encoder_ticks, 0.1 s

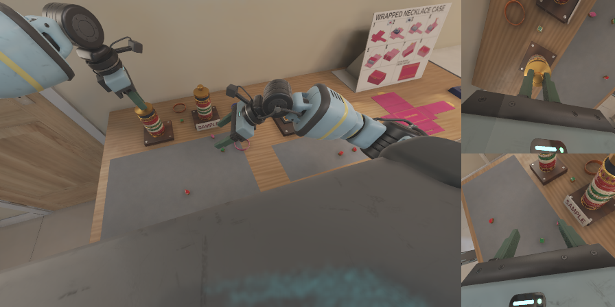R joints 73 44 -57 117 -106 60 -10, 478 -77 936, 24 67 -70, 94 -33 1, 78. L joints 119 24 -93 66 99 -83 147, 625 144 996, 5 -13 -99, -97 -26 -1, 19. Torso joints 434. Base. Camera 162 -20 1330, 50 -15 -85, -28 -96 0
2883,2553,1404,3381,837,2727,1930,78,3397,2317,986,2804,3170,1099,3726,19,434,0,0,2048

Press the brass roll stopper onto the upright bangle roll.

2886,2552,1405,3379,839,2729,1929,78,3392,2313,983,2798,3169,1098,3723,0,433,0,0,2048
